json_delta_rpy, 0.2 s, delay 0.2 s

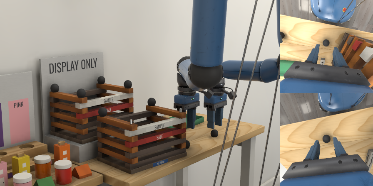R 348 -236 853, 0 0 -100, 0 100 0, 46. L 346 -43 883, 0 1 -100, 0 100 1, 46. Base. Camera -595 1233 1323, 66 -72 -19, -74 -68 -1

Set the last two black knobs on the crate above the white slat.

{"left": {"position": {"x": -0.5, "y": -0.4, "z": -5.3}}}
